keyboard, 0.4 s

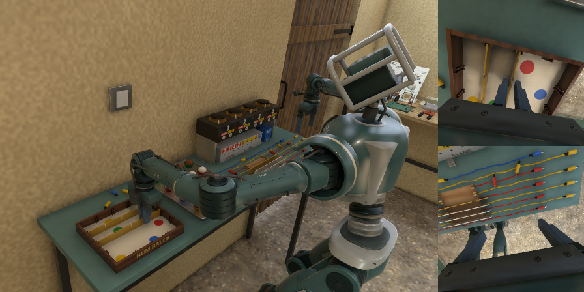R 444 554 1365, 1 100 0, 67 -1 74, 110. L -171 701 834, 0 100 0, 74 0 -67, 14. Base. Camera 731, 4 45 89, 100 -10 0

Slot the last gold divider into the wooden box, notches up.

L> d7 r28 w7 e4
